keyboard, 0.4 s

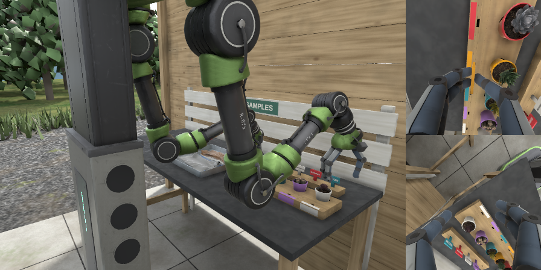R 438 332 774, 0 100 0, -99 0 -14, 79, tips 0 -49 145, 12 48 146, -12 47 147. L 219 412 1098, -1 100 0, 80 0 60, 0, tips 0 8 145, 12 -9 147, -12 -9 147. Base. Camera 1320, 0 25 97, 100 1 0

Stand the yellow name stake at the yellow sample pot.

L> f6 w1 k1 e1 j1
